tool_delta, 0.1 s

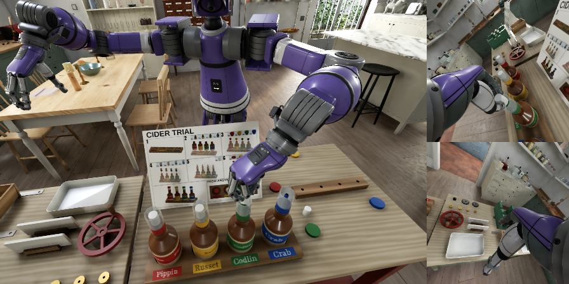R -518 233 537, 0 100 0, -36 0 -93, 96, tips 15 -12 123, 21 106 124, 4 106 125, -13 107 122. L 62 376 279, -1 100 -6, 93 3 36, 15, tips 14 -31 124, 23 -60 125, 6 -61 125, -10 -43 56. Base. Camera 643, -2 62 78, 100 4 0

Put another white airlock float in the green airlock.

R500500500t500500500 L500500509500500500485t500490497i500504499m500505498r500500500
